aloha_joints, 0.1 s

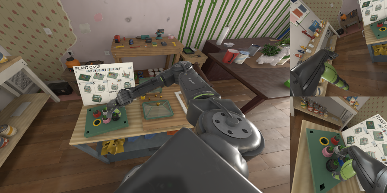R joints 79 44 -104 112 40 -51 65, 475 -111 80, 0 1 -100, 92 39 0, 48, tips 15 15 124, 24 79 125, 7 79 125, -10 40 63, -21 39 59. L joints 69 124 -49 132 105 -63 15, 279 426 344, 0 0 -100, -100 0 0, 96, tips 15 12 123, 21 -106 124, 4 -106 125, -13 -107 122, -28 -104 102. Torso joints 458. Base. Head -39 48. Camera 83 -48 625, 53 -42 -74, -63 -78 0
[1.207, 2.171, -0.863, 2.301, 1.836, -1.096, 0.263, 1.00, 0.015, 0.012, 0.123, 0.021, -0.106, 0.124, 0.004, -0.106, 0.125, -0.013, -0.107, 0.122, -0.028, -0.104, 0.102, 1.383, 0.770, -1.818, 1.950, 0.696, -0.896, 1.127, 0.50, 0.015, 0.015, 0.124, 0.024, 0.079, 0.125, 0.007, 0.079, 0.125, -0.010, 0.040, 0.063, -0.021, 0.039, 0.059, 0.458, 0.000, 0.000, 0.000, -0.676, 0.831]

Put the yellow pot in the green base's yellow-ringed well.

[1.206, 2.170, -0.858, 2.300, 1.838, -1.100, 0.264, 1.00, 0.015, 0.012, 0.123, 0.021, -0.106, 0.124, 0.004, -0.106, 0.125, -0.013, -0.107, 0.122, -0.028, -0.104, 0.102, 1.503, 0.873, -1.840, 1.985, 0.876, -0.818, 0.897, 0.52, 0.015, 0.013, 0.124, 0.024, 0.079, 0.125, 0.007, 0.081, 0.125, -0.010, 0.040, 0.065, -0.021, 0.039, 0.060, 0.457, 0.000, 0.000, 0.000, -0.676, 0.831]
